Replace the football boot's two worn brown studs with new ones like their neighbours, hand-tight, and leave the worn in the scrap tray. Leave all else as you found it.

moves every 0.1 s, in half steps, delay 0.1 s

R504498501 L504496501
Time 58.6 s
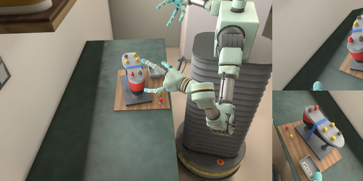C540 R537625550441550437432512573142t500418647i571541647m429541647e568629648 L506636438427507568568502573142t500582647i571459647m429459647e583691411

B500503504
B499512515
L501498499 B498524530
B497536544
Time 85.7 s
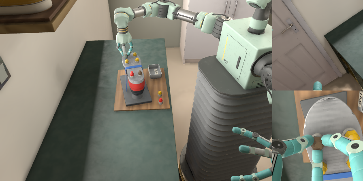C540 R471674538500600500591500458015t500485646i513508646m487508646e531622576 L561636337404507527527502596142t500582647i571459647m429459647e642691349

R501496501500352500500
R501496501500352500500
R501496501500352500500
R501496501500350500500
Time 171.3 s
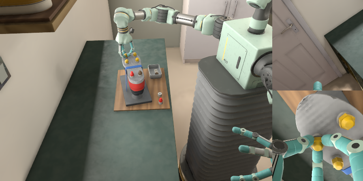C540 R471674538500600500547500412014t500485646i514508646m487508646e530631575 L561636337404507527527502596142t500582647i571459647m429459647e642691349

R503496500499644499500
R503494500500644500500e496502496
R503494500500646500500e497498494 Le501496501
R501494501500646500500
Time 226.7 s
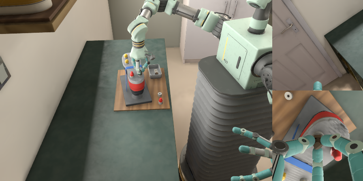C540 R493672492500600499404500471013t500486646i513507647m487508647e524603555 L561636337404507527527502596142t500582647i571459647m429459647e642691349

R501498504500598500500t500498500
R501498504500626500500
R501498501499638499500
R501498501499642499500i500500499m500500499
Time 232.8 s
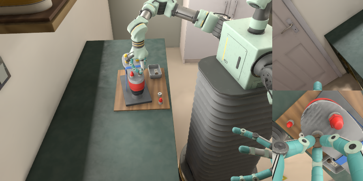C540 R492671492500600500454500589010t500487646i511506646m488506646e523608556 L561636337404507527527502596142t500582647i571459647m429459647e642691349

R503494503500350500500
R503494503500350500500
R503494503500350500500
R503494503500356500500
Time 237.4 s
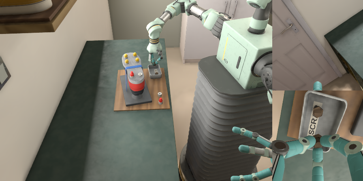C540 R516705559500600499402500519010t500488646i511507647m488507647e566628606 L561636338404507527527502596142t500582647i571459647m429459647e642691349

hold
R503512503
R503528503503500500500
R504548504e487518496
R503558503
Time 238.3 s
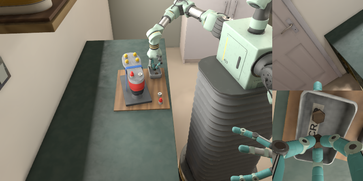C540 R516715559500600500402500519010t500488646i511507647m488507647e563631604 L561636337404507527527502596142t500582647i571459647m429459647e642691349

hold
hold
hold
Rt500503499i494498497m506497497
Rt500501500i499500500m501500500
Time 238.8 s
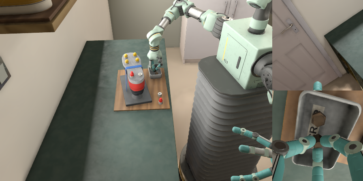C540 R516717559500600500402500519010t500488646i511507647m488507647e563631604 L561636337404507527527502596142t500582647i571459647m429459647e642691349

Rt500498500i501501500m499501500
R501496501t500497500i502501500m498502500
hold
Ri502501500m499501500
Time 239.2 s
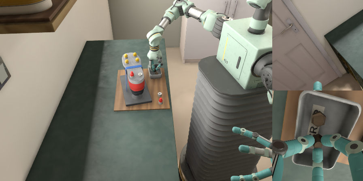C540 R516717559500600500402500519015t500485646i513508647m486508647e563631604 L561636337404507527527502596142t500582647i571459647m429459647e642691349

Ri502501500m499500500
Rt500499500
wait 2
R501488501
R503476500t500499501
R503456497
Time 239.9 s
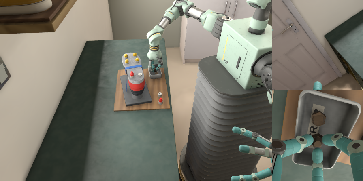C540 R516717559500600500402500519018t500483646i515509647m485509647e563631604 L561636337404507527527502596142t500582647i571459647m429459647e642691349

R501436493500498500500
R504426473500494500500
R504428442500490500500
R508446409500484500500
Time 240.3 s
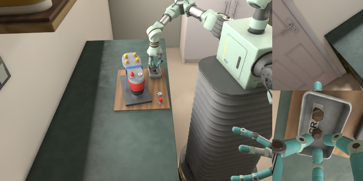C540 R516709558500600500402500518019t500482647i515509647m485509647e564630605 L561636338404507527527502596142t500582647i571459647m429459647e642691349

R509468385500482500500
R510488373500480500500
R511498368500478500500
R513500367500478500500e397484413
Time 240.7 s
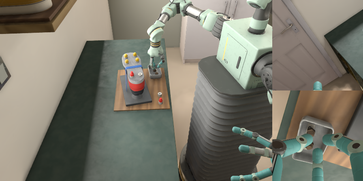C540 R517702542500600501400500509019t500482647i515509647m485509647e554626599 L561636337404507527527502596142t500582647i571459647m429459647e642691349

R510500367499478499500e399484403
R513500367499478499500
R510502367497478500500
R510502367499478501500
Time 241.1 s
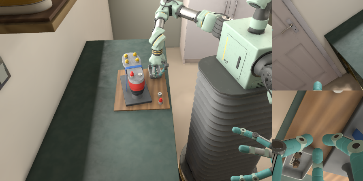C540 R518702520500600501400500497019t500482647i515509647m485509647e537623584 L561636337404507527527502596142t500582647i571459647m429459647e642691349

R510502367499478501500
R511504371500478500500
R511508380499480499500
R509518399499482499500
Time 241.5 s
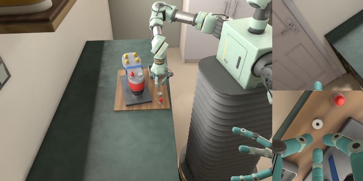C540 R519703498500600501401500484019t500482647i515509647m485509647e524623565 L561636337404507527527502596142t500582647i571459647m429459647e642691349

R508532426
R504532456499492501500
R503524480
hold
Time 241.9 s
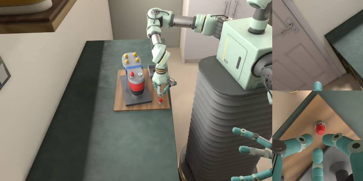C540 R520707484500600501403501477019t500482647i515509647m485509647e518626550 L561636337404507527527501596142t500582647i571459647m429459647e642691349

hold
hold
hold
R501514501499500499500t500498500i502501500m498501500
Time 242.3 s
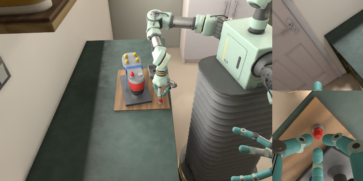C540 R520709483500600501403500476019t500482647i515509647m485509647e517627549 L561636337404507527527502596142t500582647i571459647m429459647e642691349

R500530503
R501542504i502501500
R501540504
R501528504
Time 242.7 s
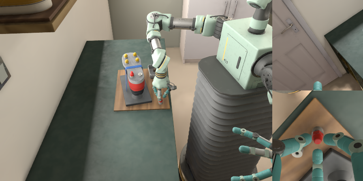C540 R520714483500600500403500476023t500480647i516510647m483510647e517630549 L561636337404507527527502596142t500582647i571459647m429459647e642691349

hold
R501504501
hold
hold
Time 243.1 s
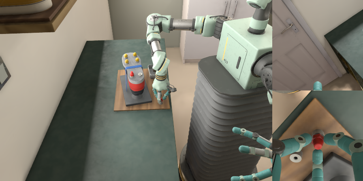C540 R520716483500600500403500476023t500480647i517510647m483510647e517632549 L561636337404507527527502596142t500582647i571459647m429459647e642691349

hold
Rt500506500i495497500m505497500
hold
Rt500506500i495497500m505497500
Rt500506499i495497499m505497499
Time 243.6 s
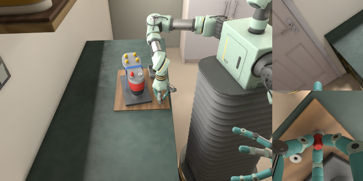C540 R520717483500600500403500476015t500485647i513508647m487508647e517632549 L561636337404507527527502596142t500582647i571459647m429459647e642691349

Rt500504498i496497498m505497498
Rt500506496i492495495m508495495
hold
hold
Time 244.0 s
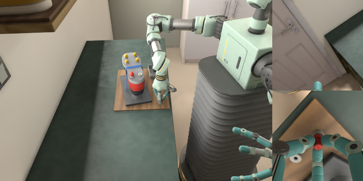C540 R520717483500600500403500476012t500487647i512508647m488507647e517632549 L561636337404507527527502596142t500582647i571459647m429459647e642691349

hold
Rt500506497m508496496
R501490501
R501476501
R501452501
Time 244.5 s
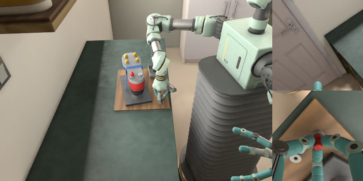C540 R520717483500600500403500476011t500487646i512507646m488507647e517632549 L561636337404507527527502596142t500582647i571459647m429459647e642691349

R503428503
R501404504
R501382504
R500366503
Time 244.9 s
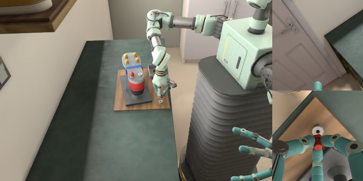C540 R520707483500600500403500476011t500487646i512507646m488507647e518626550 L561636337404507527527502596142t500582647i571459647m429459647e642691349

R501358501
R500354503
R499354504
R487356507
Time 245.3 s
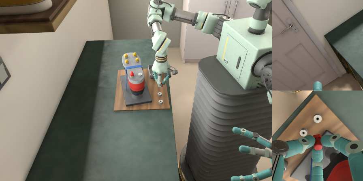C540 R520685483500600500403500476011t500487646i512507646m488507647e521612552 L561636337404507527527502596142t500582647i571459647m429459647e642691349

R473360513
R446380520
R417410531
R393448538
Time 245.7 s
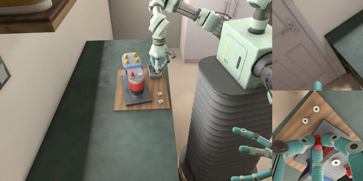C540 R516663484500600500403500476011t500487646i512507646m488507647e526598554 L562636337404507527527502596142t500582647i571459647m429459647e642691349

R382480541
R394508536
R423534528
R456540519
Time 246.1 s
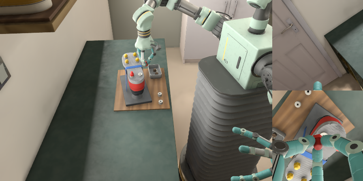C540 R498657490501600500403501476011t500487646i512507646m488507647e527596555 L561636337404507527527502596142t500582647i571459647m429459647e642691349

R482528510
R494512506
hold
hold
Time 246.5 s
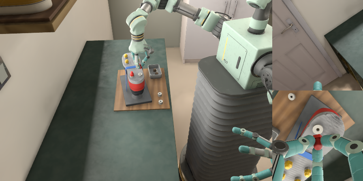C540 R492662492501600500403501476011t500487646i512507646m488507647e525599554 L561636337404507527527502596142t500582647i571459647m429459647e642691349

Rt500506498i493495496m509497496
hold
hold
R503498503i491494495m509495495
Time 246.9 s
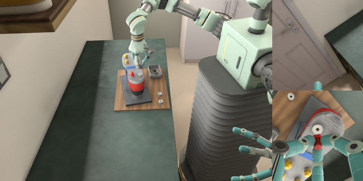C540 R492663492500600500403500476011t500487647i512507646m488507647e525599554 L561636337404507527527502596142t500582647i571459647m429459647e642691349

Rt500507496i490494494m510494494
Rt500508496i489493494m511494494
Rt500509496i488493493m512493493
R501498504t500510496i487492493m513493493
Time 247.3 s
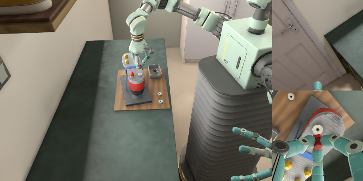C540 R492663492500600500403500476011t500487646i512507646m489507646e525599554 L561636337404507527527502596142t500582647i571459647m429459647e642691349

Rt500510495i486492492m514492492
hold
R503500503t500507497
R503508503499496501500t500498502i502502503m497502503
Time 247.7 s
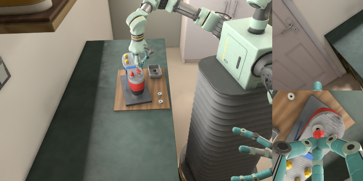C540 R492663492500600500403500476000t500492644i506503643m494503643e525600555 L561636337404507527527502596142t500582647i571459647m429459647e642691349

R503518503499490501500t500500502i501501503m499501503
R503528503499488501500t500502502i500500503m500500503
R503534503500490500500t500504501i497499501m502499501
R503530503t500505500i496498500m504497500
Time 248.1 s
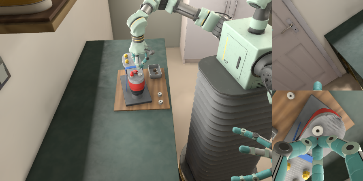C540 R492665492500600500404500472001t500491647i508504647m493505646e525601555 L561636337404507527527502596142t500582647i571459647m429459647e642691349

R503518503t500505498i494497497m506497497
Rt500505497i494496496m506496496
Rt500506497i493496496m507496496
Rm506496497
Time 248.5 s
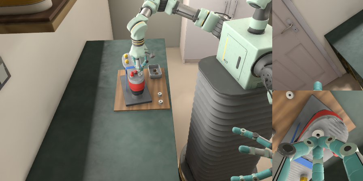C540 R492669492500600500405500470000t500493647i507504647m494504647e524603555 L561636337404507527527502596142t500582647i571459647m429459647e642691349

R501494504500502500500t500503498i496497498m504497498
R500488503500508500500t500495499i503501499m497501499
R496482504500516500500t500486499i511506499m489506499
R492476506500526500500t500484500i514508500m486508500
R486476511500532500500t500488500
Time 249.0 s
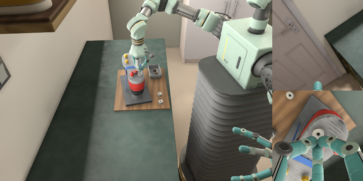C540 R492668492500600500404500473006t500488646i509505646m491505646e525603555 L561636337404507527527502596142t500582647i571459647m429459647e642691349

R478480517500536500500
R473486521499536501500
R472492523499532501500
R478496517500544500500
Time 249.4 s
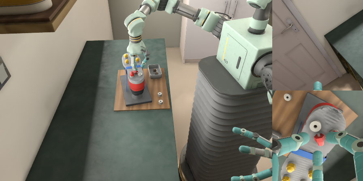C540 R489665494500600500400500492031t500477647i521512647m480512647e525602555 L561636337404507527527502596142t500582647i571459647m429459647e642691349

R487498510500570500500
R496500504500598500500
R500500503500614500500
R501500504500620500500
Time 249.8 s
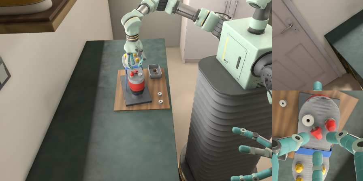C540 R486665496500600500402500518032t500476646i521512647m479512647e525602555 L561636337404507527527502596142t500582647i571459647m429459647e642691349

R501500504500622500500
R503500503500624500500
R503498503500624500500
R503498503500604500500
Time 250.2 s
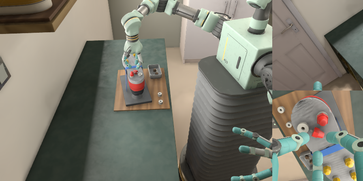C540 R486665496500600500440500580032t500476646i521512647m479512647e524604556 L561636337404507527527502596142t500582647i571459647m429459647e642691349

R503498503500566500500
hold
hold
hold
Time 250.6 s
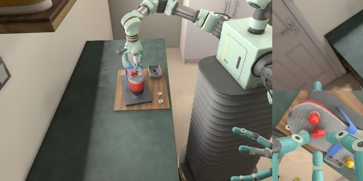C540 R486665496500600500482500598032t500476646i521512647m479512647e524605556 L561636337404507527527502596142t500582647i571459647m429459647e642691349

hold
R500510503499498501500
R499524504499494501500
R499540504
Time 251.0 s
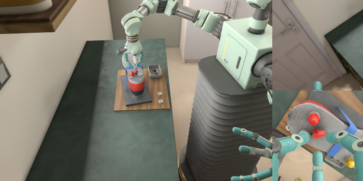C540 R486666496500600500482500598032t500476646i521512647m479512647e524606556 L561636337404507527527502596142t500582647i571459647m429459647e642691349

R499546504
R501546504
R503536503
R503522503
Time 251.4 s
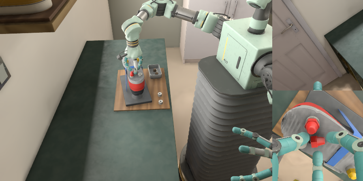C540 R485673496500600499480500598032t500476646i521512647m479512647e523610557 L561636337404507527527502596142t500582647i571459647m429459647e642691349

hold
hold
hold
Rt500504500i495498499m504497499
R501500501t500503499i495497498m504497498
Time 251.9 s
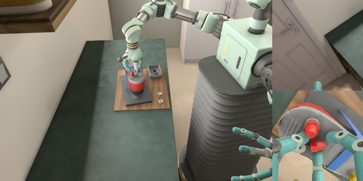C540 R485676496500600499480501598032t500476646i521512647m479512647e523612557 L561636337404507527527502596142t500582647i571459647m429459647e642691349

Rt500504498i493496497m507496497
Rt500501500i499499500m501500500
R503498503t500503500i496498499m504498499
hold
